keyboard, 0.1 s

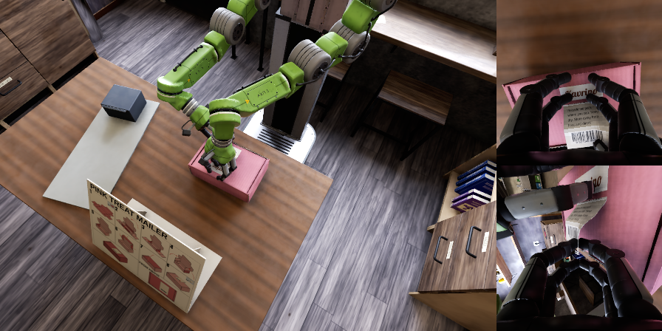R -48 768 490, 74 50 -45, -42 87 27, 0, tips 19 -7 146, 18 4 146, -18 5 146, -18 -5 146. L -78 784 382, -13 98 -16, -79 0 62, 24, tips 18 20 147, 18 -20 147, -18 -18 146, -18 20 146. Base. Camera 880, 3 89 46, 100 -3 0

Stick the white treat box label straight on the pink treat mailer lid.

L> d2 w4
